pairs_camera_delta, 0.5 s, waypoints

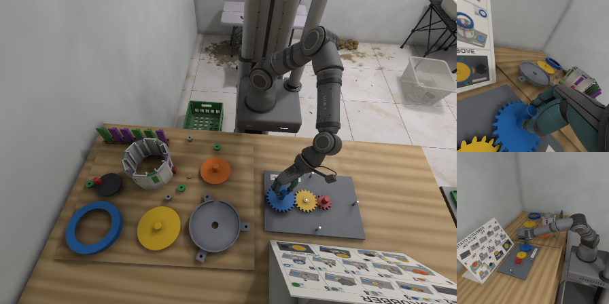R 183 136 754, 2 73 69, -98 13 -12, 13, tips 13 27 104, 17 54 105, 4 50 105. Base. Camera 1621, 0 -53 -85

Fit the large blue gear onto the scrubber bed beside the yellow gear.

position x=+0 y=+5 z=+8 grip=-12 thumb thumb_x=+2 thumb_y=+12 thumb_z=-4 index index_x=+0 index_y=-10 index_z=-4 middle middle_x=+0 middle_y=-2 middle_z=-1
